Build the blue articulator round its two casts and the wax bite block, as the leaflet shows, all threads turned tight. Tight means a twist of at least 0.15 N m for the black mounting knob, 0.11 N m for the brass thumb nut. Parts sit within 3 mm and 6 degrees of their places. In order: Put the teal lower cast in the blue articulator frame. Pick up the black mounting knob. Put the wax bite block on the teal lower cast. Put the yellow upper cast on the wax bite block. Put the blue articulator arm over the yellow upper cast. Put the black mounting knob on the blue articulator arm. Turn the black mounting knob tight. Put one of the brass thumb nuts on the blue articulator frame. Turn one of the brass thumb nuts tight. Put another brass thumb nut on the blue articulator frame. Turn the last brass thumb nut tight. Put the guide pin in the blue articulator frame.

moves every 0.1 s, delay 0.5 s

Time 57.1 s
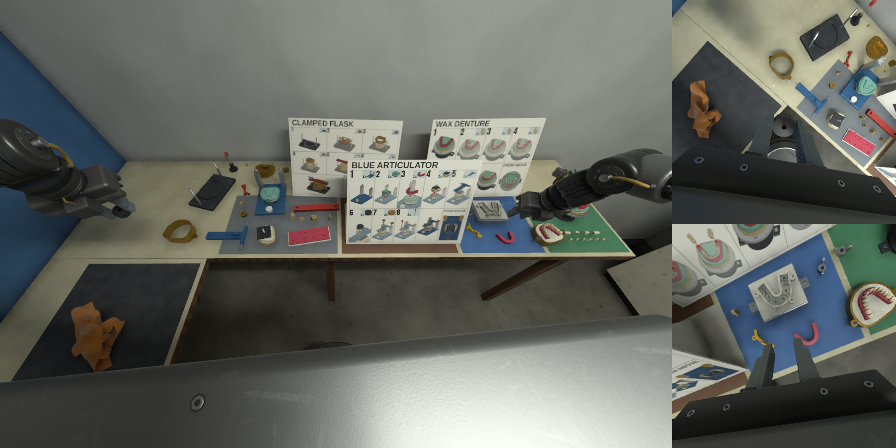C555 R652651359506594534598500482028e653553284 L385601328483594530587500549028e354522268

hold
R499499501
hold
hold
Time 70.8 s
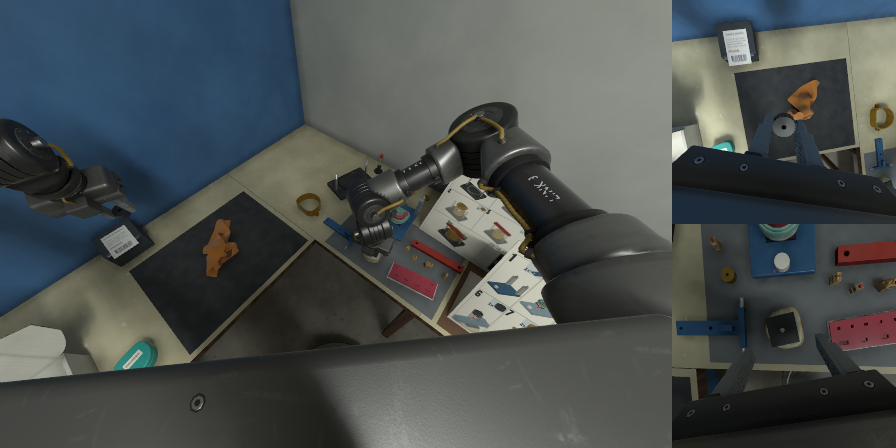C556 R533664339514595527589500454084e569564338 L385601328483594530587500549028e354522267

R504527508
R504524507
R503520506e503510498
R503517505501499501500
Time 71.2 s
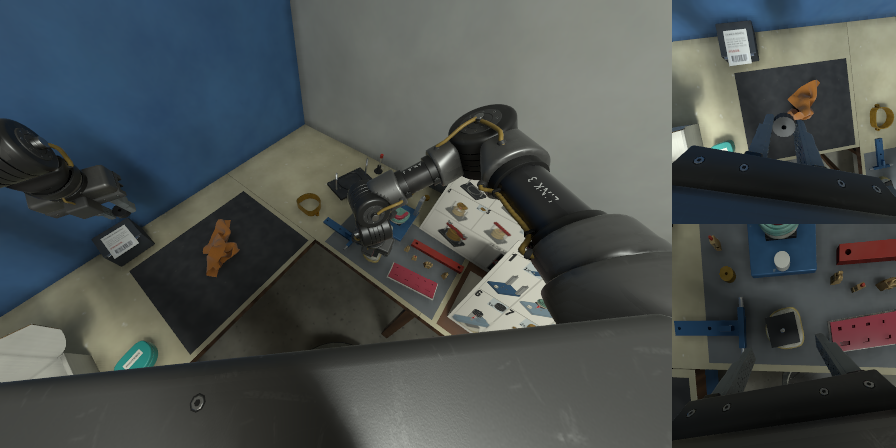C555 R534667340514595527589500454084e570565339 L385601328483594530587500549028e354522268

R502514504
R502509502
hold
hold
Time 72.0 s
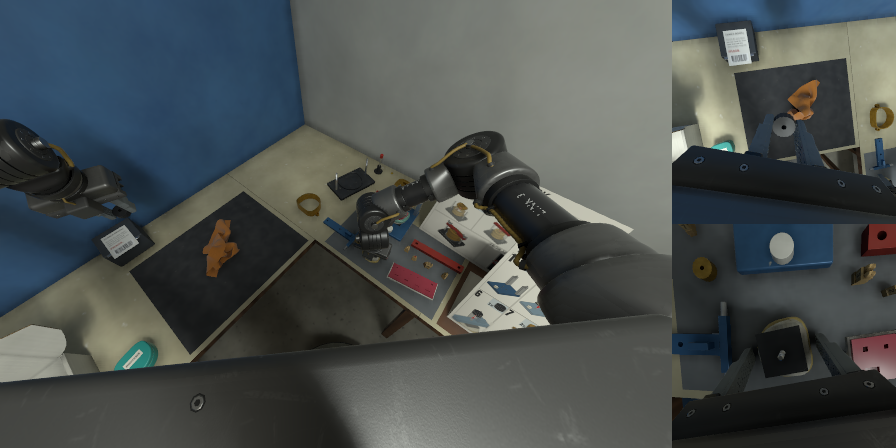C555 R536682344514595528589500455084e572576336 L385601328483594530587500549028e354522268

hold
hold
R500500500500500500494
hold
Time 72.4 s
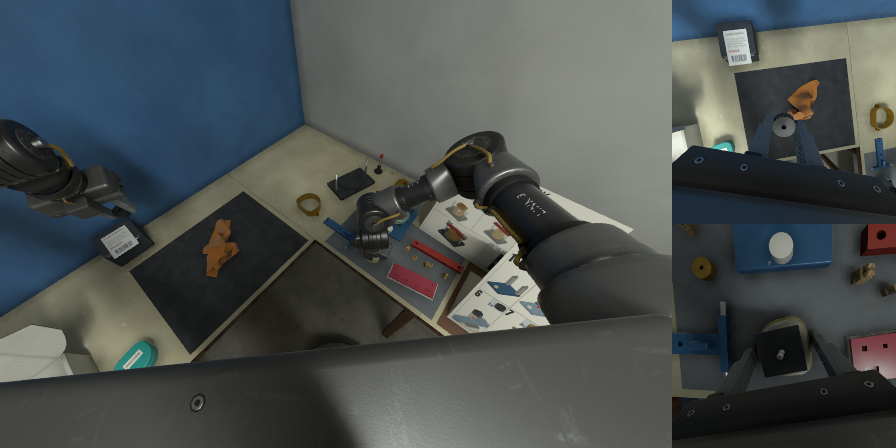C555 R536682344514595528589500455072e572576336 L385601328483594530587500549028e354522268

hold
R500486500
R501471501500499500500
R505456506499494500500
R509450512497486500500
R515453519496478500500
R519461524496472500500e543460496
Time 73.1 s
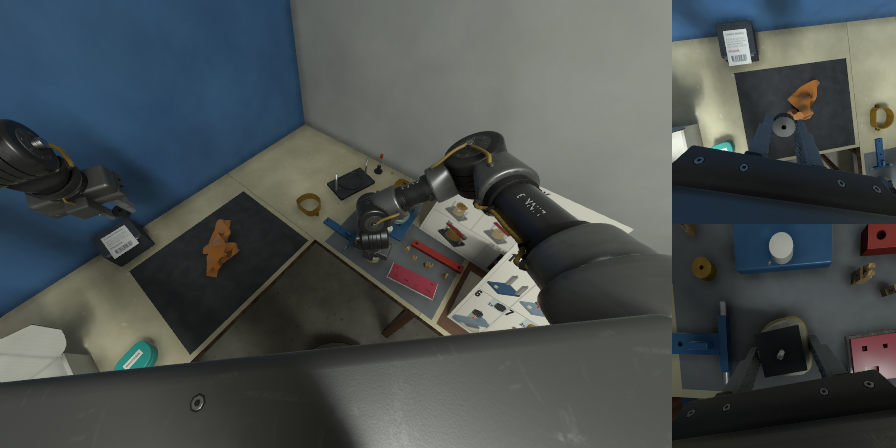C555 R536682344514595528589500455066e572576336 L385601328483594530587500549028e354522268

R521470525496470500500e544469492
R521475526497469501500e543472489
R520481526498469501500e539481488
R520485526499469501500e535485487
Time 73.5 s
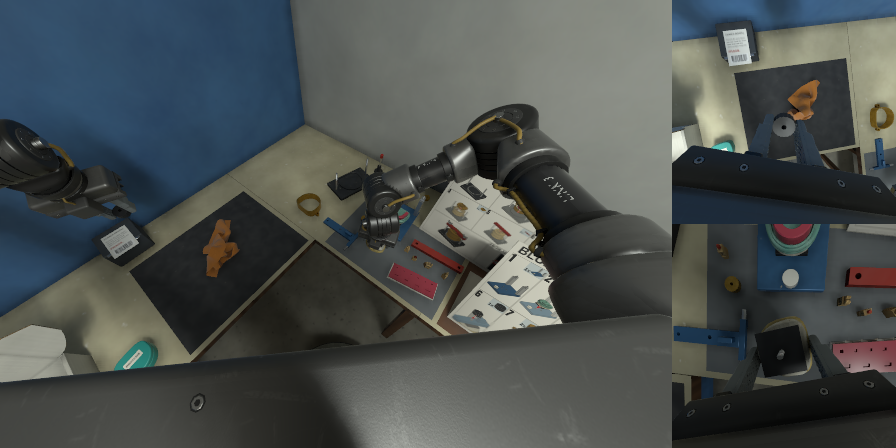C555 R538664347510596527594500466066e578565338 L385601328483594530587500549028e354522268

R520491526500469502500
R520495526501469502500
R521501526502469502500e525509489
R521507526503469502500
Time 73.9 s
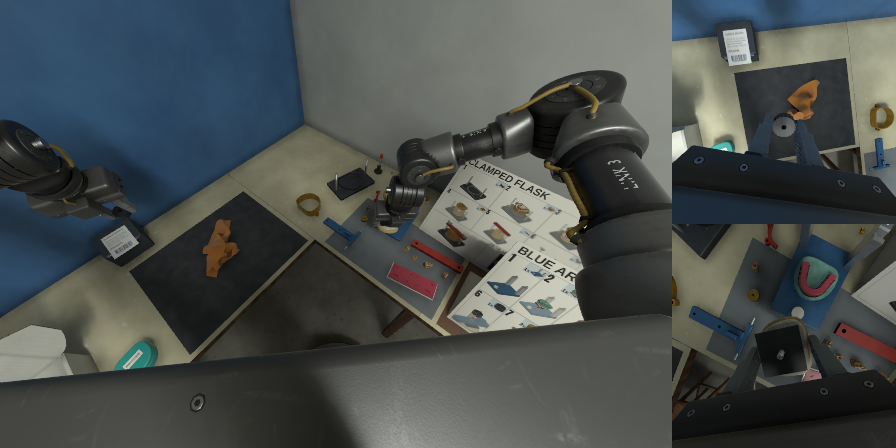C556 R546653357499597524600499507066e594551335 L385601328483594530587500549028e354522267

R521514526504469503500
R519520524505471503500
R514524517504479502500
R508524509503488501500
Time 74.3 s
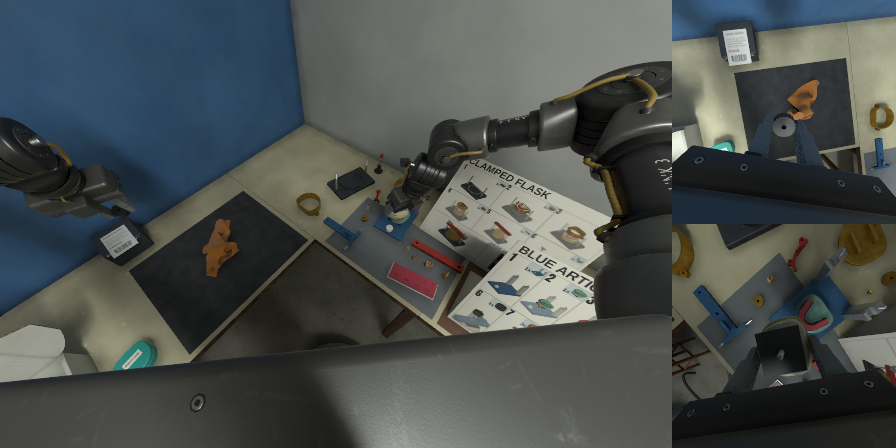C555 R554649367487597520588501548066e607547330 L385600328483594530587500548028e354522267

R503516503501495500500
hold
R499499500
hold
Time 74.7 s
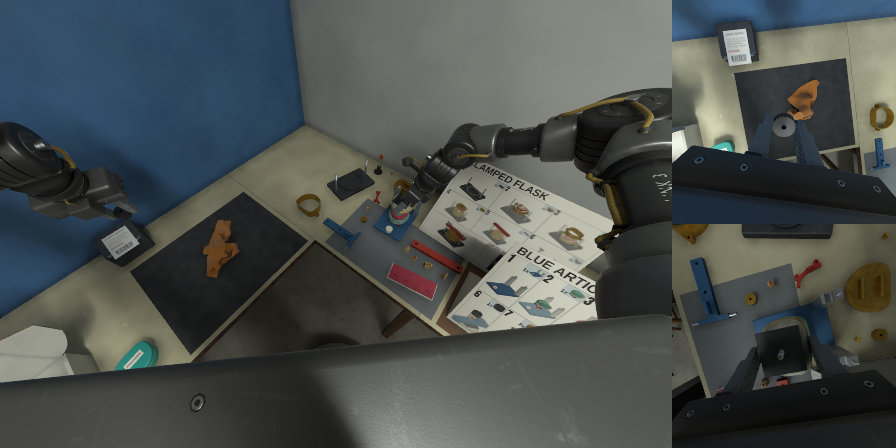C555 R562657377476595517561501579066e613553327 L385602328483594530587500549028e354522268

hold
hold
R500507500
R500514500500499500500
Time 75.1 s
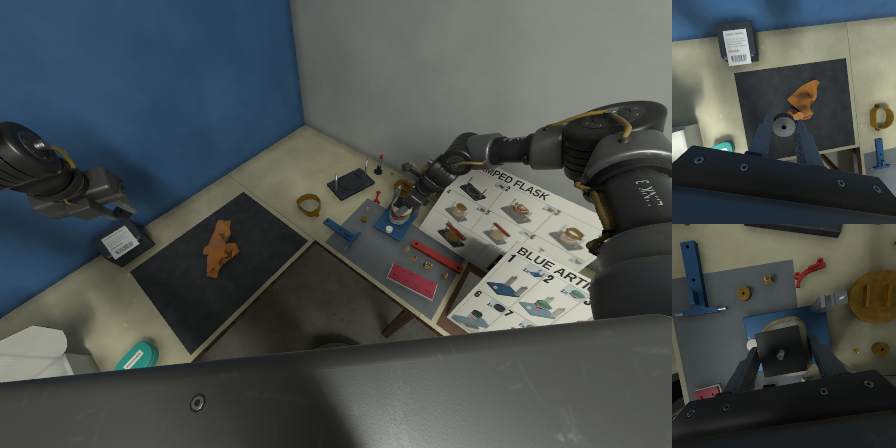C556 R563663379474595517556500583066e612558328 L385602328483594530587500549028e354522268

R500517499
R500512500
hold
R500501500
R500500500501500500500
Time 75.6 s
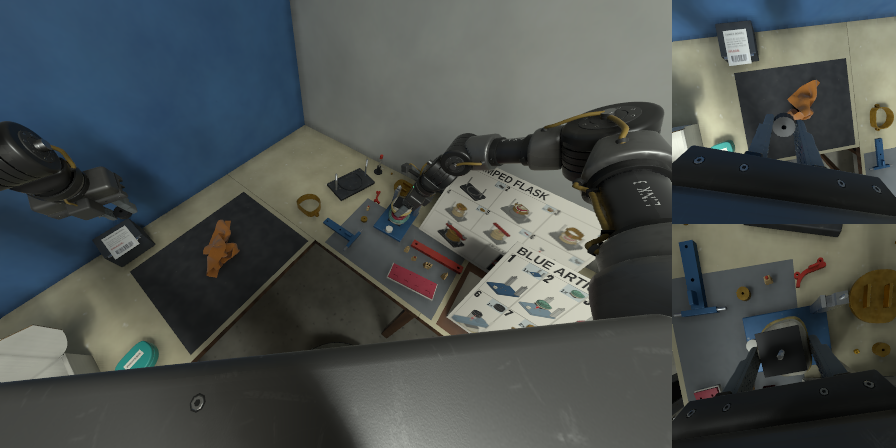C555 R563664379474595517556501583066e611558328 L385602328483594530587500549028e354522268

hold
hold
R500500500500500500514
hold
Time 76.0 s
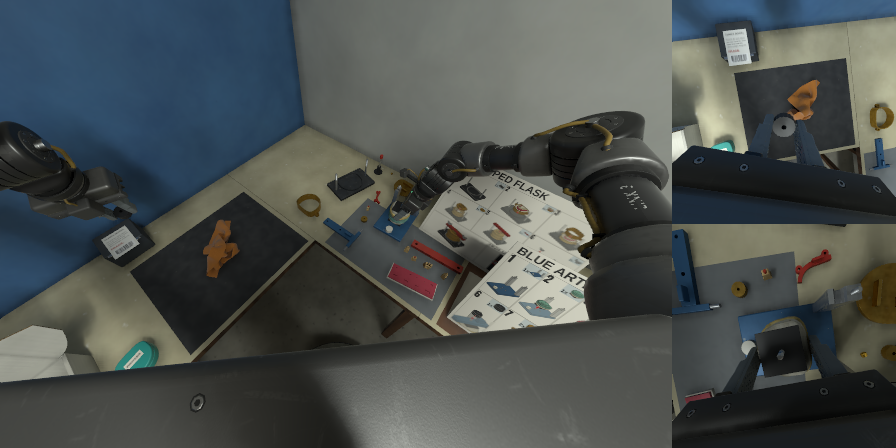C556 R563668379474595516555501584066e610562328 L385602328483594530587500549028e354522268

hold
hold
hold
hold
R500492500
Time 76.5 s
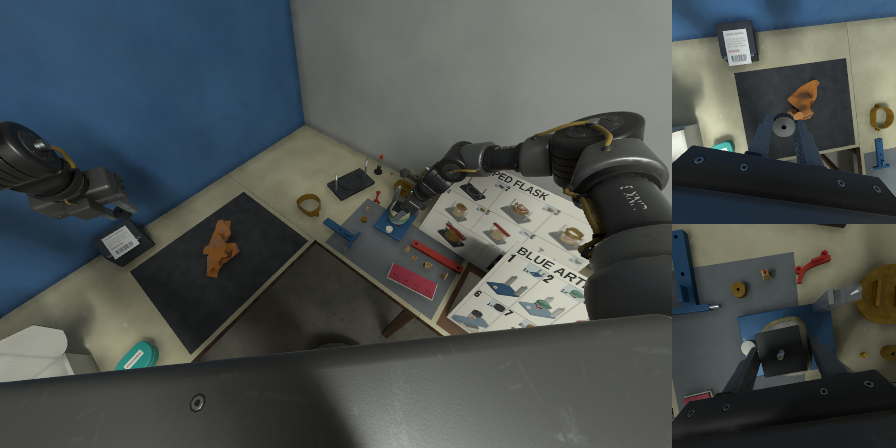C555 R563669379474595517555500584066e610562328 L385602328483594530587500549028e354522268

R500478500
R497466499498506501460
R492462495495517502460
R487467493492526504460
R485476493491530504460
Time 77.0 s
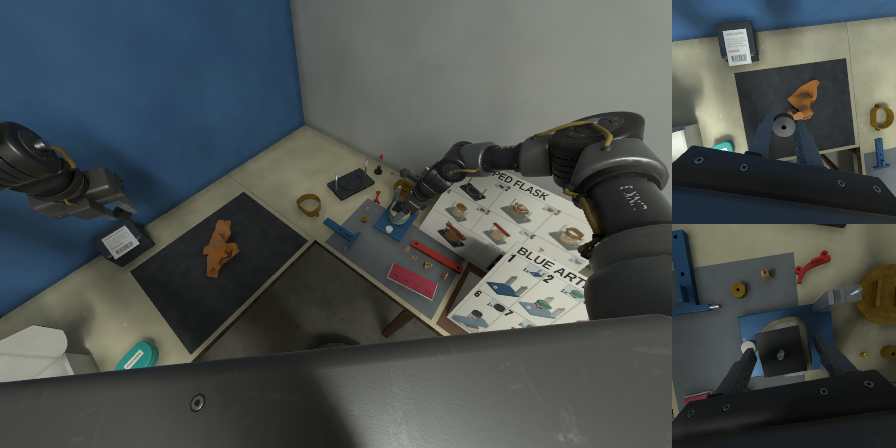C555 R563668379474595517555500584080e610562328 L385602328483594530587500549028e354522268

R485484494491531504473e496493503
R484488494491531504500
R484491493491531504500
R484492492492531504500
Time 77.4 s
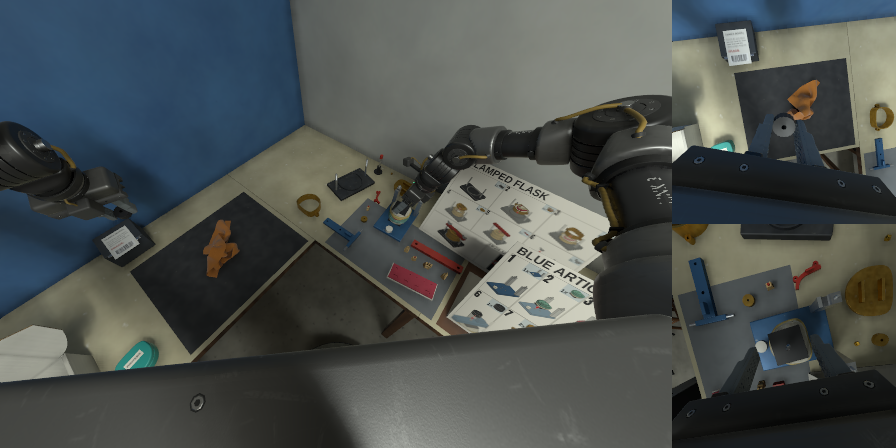C555 R561656378475595517567504574065e613555327 L385602328483594530587500549028e354522268

R484494492492531504500
R485495493492531504500
R484496493492532504500
R484497493492532504500
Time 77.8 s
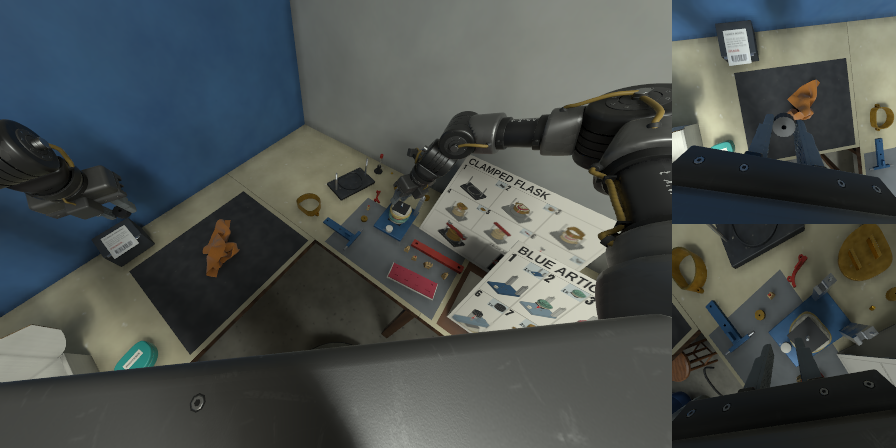C556 R555648375476596516591516539030e612552328 L385601328483594530587500549028e354522267

R484498493492531503500
R485499493492531503500e487503506
R485500493492531504500e489504505
R484501493493531504500e490506504
